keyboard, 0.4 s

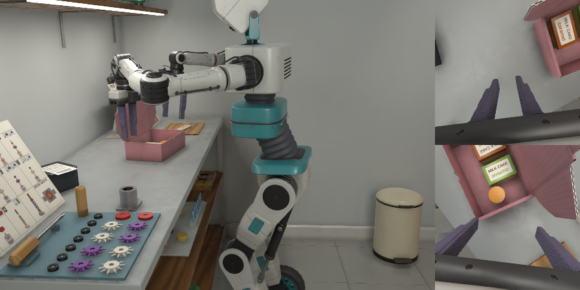R -214 379 1991, -11 98 -17, -64 6 76, 121. L -337 367 1593, 0 100 0, 54 0 84, 35. Base. Camera 512, -1 25 97, 100 3 0

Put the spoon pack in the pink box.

R> d13 f8 w85 i2 e24 l4
